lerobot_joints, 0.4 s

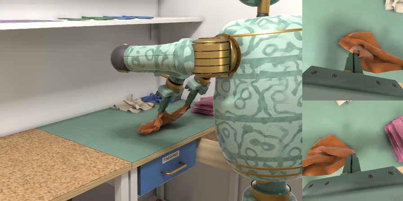R joints 91 39 -99 115 73 -85 103, 523 -134 910, 50 6 -87, 12 -99 0, 2. L joints 94 19 -103 108 83 -99 133, 501 46 910, 48 5 -87, 11 -99 0, 2. Torso joints 307. Base. Camera -603 995 1312, 75 -61 -24, -63 -78 0
{"right_j1.pos": 90.8, "right_j2.pos": 38.9, "right_j3.pos": -99.3, "right_j4.pos": 114.9, "right_j5.pos": 73.4, "right_j6.pos": -85.2, "right_j7.pos": 103.0, "right_grip.pos": 2, "left_j1.pos": 94.3, "left_j2.pos": 18.8, "left_j3.pos": -103.0, "left_j4.pos": 108.2, "left_j5.pos": 83.1, "left_j6.pos": -99.5, "left_j7.pos": 132.7, "left_grip.pos": 2, "t1.pos": 307.2, "forward.pos": 0.0, "left.pos": 0.0, "turn_left.pos": 0.0}

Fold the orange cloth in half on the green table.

{"right_j1.pos": 96.3, "right_j2.pos": 37.5, "right_j3.pos": -97.4, "right_j4.pos": 118.6, "right_j5.pos": 82.4, "right_j6.pos": -90.5, "right_j7.pos": 105.3, "right_grip.pos": 0, "left_j1.pos": 100.6, "left_j2.pos": 22.4, "left_j3.pos": -102.0, "left_j4.pos": 116.0, "left_j5.pos": 91.9, "left_j6.pos": -104.0, "left_j7.pos": 138.1, "left_grip.pos": 0, "t1.pos": 307.2, "forward.pos": 0.1, "left.pos": 0.1, "turn_left.pos": 0.0}
